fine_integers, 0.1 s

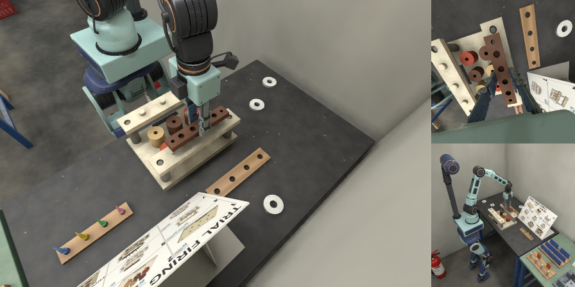R 469 -29 170, 0 1 -100, 100 -6 0, 33. Base. Camera 751 -252 628, -38 39 -84, 69 73 3
46870,-2931,16956,-22888,-21458,-77,3345,0,0,0

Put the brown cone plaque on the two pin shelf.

47179,-4029,16456,-22883,-21652,-87,0,-17,-8,1
